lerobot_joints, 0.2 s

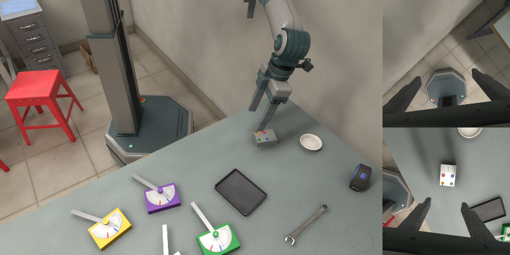R joints 82 -2 97 87 86 81 87, 506 -595 127, -19 -4 -98, 15 -99 1, 76. L joints 125 -6 -132 101 127 -47 78, 518 -75 240, 0 0 -100, 0 -100 0, 128. Torso joints 779. Camera 334 -1219 769, -4 67 -74, 100 4 -2
{"right_j1.pos": 82.3, "right_j2.pos": -2.3, "right_j3.pos": 97.0, "right_j4.pos": 87.2, "right_j5.pos": 86.2, "right_j6.pos": 81.2, "right_j7.pos": 87.1, "right_grip.pos": 60, "left_j1.pos": 124.7, "left_j2.pos": -5.7, "left_j3.pos": -131.8, "left_j4.pos": 101.0, "left_j5.pos": 127.3, "left_j6.pos": -46.6, "left_j7.pos": 77.8, "left_grip.pos": 100, "t1.pos": 778.9}

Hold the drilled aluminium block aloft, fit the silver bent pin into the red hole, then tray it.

{"right_j1.pos": 80.2, "right_j2.pos": -1.7, "right_j3.pos": 96.9, "right_j4.pos": 74.8, "right_j5.pos": 84.9, "right_j6.pos": 81.8, "right_j7.pos": 96.9, "right_grip.pos": 60, "left_j1.pos": 124.7, "left_j2.pos": -5.7, "left_j3.pos": -131.7, "left_j4.pos": 100.9, "left_j5.pos": 127.3, "left_j6.pos": -46.7, "left_j7.pos": 77.8, "left_grip.pos": 100, "t1.pos": 778.9}
